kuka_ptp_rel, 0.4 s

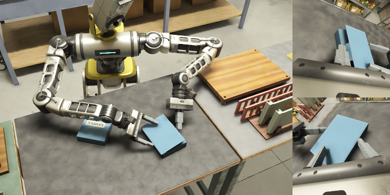R joints 75 13 -80 85 -93 35 2, 486 172 850, 17 86 -48, 91 -33 -26, 90. L joints 56 85 -63 134 -138 50 77, 461 289 849, 79 -12 -60, 7 -96 28, 0. Torso joints 253. Base. Camera 1224 46 1804, -70 9 -70, 11 99 2

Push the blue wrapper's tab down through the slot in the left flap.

R: PTP_REL {A1 3.27, A2 -1.34, A3 -2.28, A4 -0.13, A5 -3.59, A6 3.02, A7 3.89}
R: GRIP(89.7)
L: PTP_REL {A1 -2.37, A2 2.24, A3 -0.76, A4 -0.56, A5 -3.42, A6 -8.31, A7 5.69}
